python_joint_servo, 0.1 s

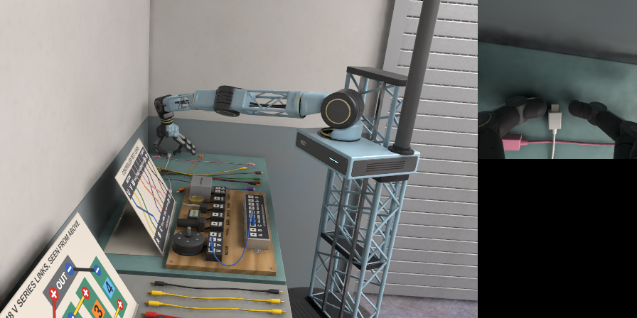R joints 51 95 -64 25 -122 -72 -53, 464 -854 827, -15 -9 -98, -94 32 12, 28, tips 0 -27 158, 30 125 157, 0 25 160, -30 124 157. Torso joints 630. Base. Camera 1106 1367 1612, -40 -86 -32, -91 40 8
arm.servo_j([0.886, 1.660, -1.122, 0.436, -2.125, -1.263, -0.926])
arm.gripper.move(0.028)
arm.move_thumb(0.000, -0.027, 0.158)
arm.move_index(0.030, 0.125, 0.157)
arm.move_middle(0.000, 0.025, 0.160)
arm.move_ring(-0.030, 0.124, 0.157)
torso.move(0.630)
base.move(0.000, 0.000, 0.000)

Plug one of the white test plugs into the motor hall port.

arm.servo_j([0.863, 1.653, -1.119, 0.476, -2.122, -1.251, -0.939])
arm.move_index(0.030, 0.125, 0.156)
arm.move_middle(0.000, 0.025, 0.161)
